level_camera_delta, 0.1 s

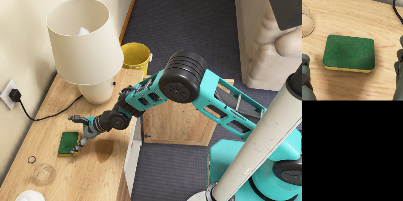R -282 830 450, -82 57 -1, -11 -14 98, 106, tips 0 -64 122, 19 62 123, 0 62 123, -19 62 123. Camera 1716, 0 81 59, 100 0 0

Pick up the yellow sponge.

R500500500500500500500
